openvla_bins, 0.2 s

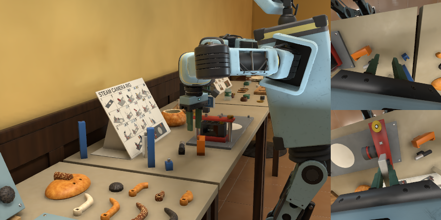R 180 -44 1683, 1 98 22, -39 21 -90, 15. L 108 61 1428, 2 97 23, -69 18 -70, 37. Base. Camera 1376, -2 -97 -22

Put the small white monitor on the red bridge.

128 133 129 128 128 128 0 128 128 128 128 128 128 86 128 128 128
